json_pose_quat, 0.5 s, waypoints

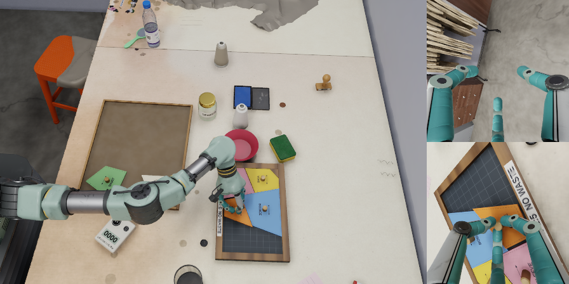R 132 -832 792, -43 -24 -87, 75 45 -49, 11, tips 0 -12 146, 12 6 147, -13 7 147. L 343 568 889, 28 74 -61, 70 -59 -40, 73, tips 0 45 146, 39 -22 146, -39 -22 146. Base. Camera -346 -798 1987, 52 4 -85, 7 -100 -1
{"right": {"position": [0.132, -0.832, 0.792], "rotation": [0.132, -0.478, -0.840, 0.219], "gripper": 0.011, "thumb": [0.000, -0.012, 0.146], "index": [0.012, 0.006, 0.147], "middle": [-0.013, 0.007, 0.147]}, "left": {"position": [0.343, 0.568, 0.889], "rotation": [0.336, -0.846, -0.302, -0.284], "gripper": 0.073, "thumb": [0.000, 0.045, 0.146], "index": [0.039, -0.022, 0.146], "middle": [-0.039, -0.022, 0.146]}, "base": [0.000, 0.000, 0.000]}

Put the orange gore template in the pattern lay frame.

{"right": {"position": [0.139, -0.832, 0.787], "gripper": 0.000, "thumb": [0.000, -0.004, 0.141], "index": [-0.003, 0.001, 0.139], "middle": [0.001, 0.001, 0.139]}}
